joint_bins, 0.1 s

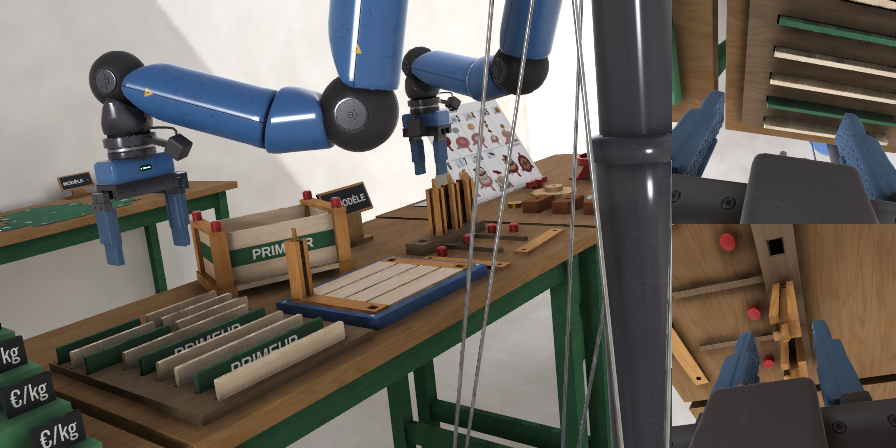R joints 20 16 85 0 -101 -111, 506 -372 160, 0 0 -100, 100 1 0, 46. L joints 30 4 106 0 -110 -30, 404 404 190, 0 0 -100, 0 -100 0, 94. Torso joints 845. Base. Camera -489 939 383, 69 -70 -19, -72 -68 -13

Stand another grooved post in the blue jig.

128 128 127 128 128 128 125 128 128 128 128 128 128 255 128 128 128 128
